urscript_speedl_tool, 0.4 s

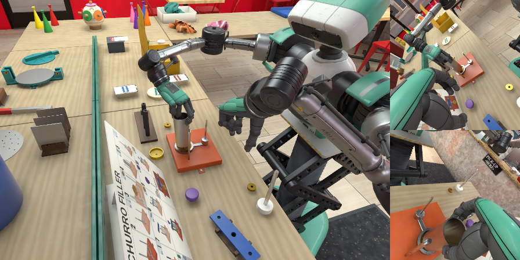R -31 528 735, 9 99 -6, 79 -10 -61, 50, tips 15 14 124, 24 79 126, 6 79 125, -10 43 56, -22 42 51. L 121 373 448, 0 100 0, 33 0 -94, 45, tips 15 -17 124, 23 -77 125, 6 -77 125, -10 -40 66, -21 -39 59. Base. Camera 690, 2 62 78, 100 -4 0

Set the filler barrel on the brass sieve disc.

speedl(in_tool([0.002, 0.003, 0.008, 0.00, 0.00, 0.00]), a=5) # right
rq_move(161) # right
set_thumb([0.000, 0.000, 0.000]) # right
set_index([0.000, 0.000, 0.000]) # right
set_middle([0.000, 0.000, 0.000]) # right
set_ring([0.000, 0.000, 0.000]) # right
set_little([0.000, 0.000, 0.000]) # right
speedl(in_tool([0.000, 0.000, 0.000, 0.00, 0.00, 0.00]), a=5) # left
rq_move(136) # left
set_thumb([0.000, 0.000, 0.000]) # left
set_index([0.000, 0.000, 0.000]) # left
set_middle([0.000, 0.000, 0.000]) # left
set_ring([0.000, 0.000, 0.000]) # left
set_little([0.000, 0.000, 0.000]) # left
set_base([0.000, 0.000, 0.000])
